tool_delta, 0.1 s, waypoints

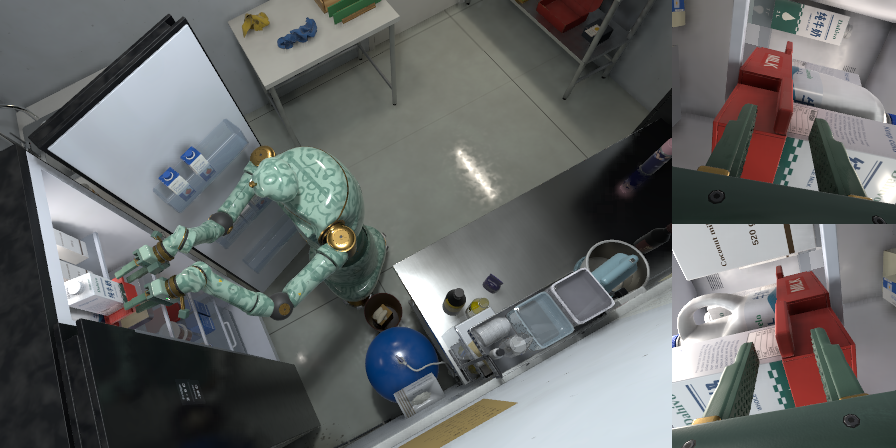R -837 1092 322, -85 2 -53, 2 100 1, 44. L -787 1093 227, -92 2 -40, -2 -100 -1, 44. Base. Camera 2518, -15 91 38, 99 16 0

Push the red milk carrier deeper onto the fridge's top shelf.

R500482492498501500500 L498519493501500500500 B500500500
